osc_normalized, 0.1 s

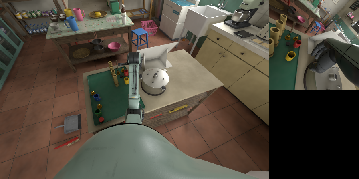R 703 -119 953, -1 -7 -100, 97 -25 1, 30, tips 19 32 148, 31 81 150, 8 80 149, -13 48 80. Base. Head -9 54. Camera 102 -12 1544, 58 -10 -81, -16 -99 0

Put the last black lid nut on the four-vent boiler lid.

[0.099, 0.107, -0.023, -0.013, -0.011, 0.102, 0.48, 0.000, 0.000, 0.000, 0.000, 0.000, 0.000, 0.000, 0.000, 0.000, 0.000, 0.000, 0.000, 0.000, 0.000, 0.000, 0.000, 0.000]
